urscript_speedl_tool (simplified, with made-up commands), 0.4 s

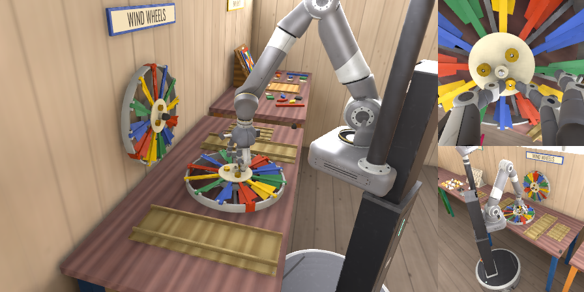R 108 639 1090, 0 100 3, -22 -3 98, 18, tips 0 -23 174, 30 95 176, 0 18 177, -30 96 176. Base. Camera 1520, 1 46 89, 100 -2 0

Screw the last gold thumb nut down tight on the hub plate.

speedl(in_tool([-0.001, 0.000, 0.001, -0.01, 0.00, 0.37]), a=5)
rq_move(250)
set_thumb([0.000, 0.000, 0.000])
set_index([0.000, 0.000, 0.000])
set_middle([0.000, 0.000, 0.000])
set_ring([0.000, 0.000, 0.000])
set_base([0.000, 0.000, 0.000])
